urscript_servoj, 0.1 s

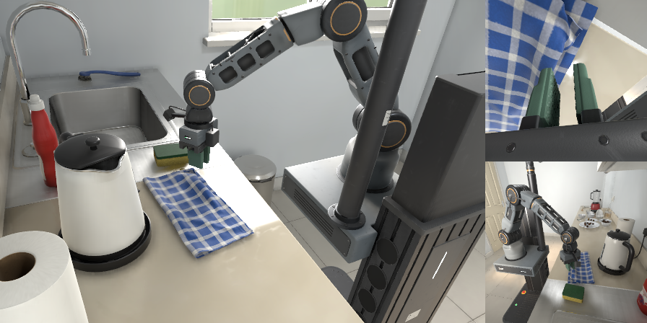R joints -72 28 99 0 54 34, 201 445 65, 0 -1 -100, 62 -78 1, 18. Torso joints 500. Camera -525 713 557, 74 -40 -54, -44 -90 7
servoj([-1.2639, 0.4803, 1.7322, -0.0032, 0.9368, 0.5929])
rq_move(206)
set_torso([0.500])

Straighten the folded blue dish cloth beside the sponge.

servoj([-1.2048, 0.5291, 1.6870, -0.0112, 0.9227, 0.3388])
